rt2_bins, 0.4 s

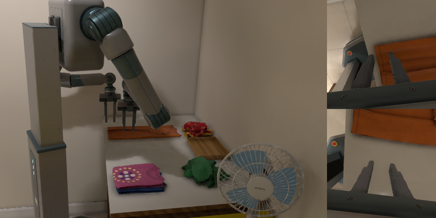R 330 59 882, 4 10 -99, 94 -34 0, 40. L 328 312 842, -6 -16 -98, 94 -35 0, 37. Base. Camera -395 -1388 1539, 52 79 -32, 85 -53 5

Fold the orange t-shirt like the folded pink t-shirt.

0 116 157 115 128 128 128 176 128 126 125 128 128 128 181 128 128 128
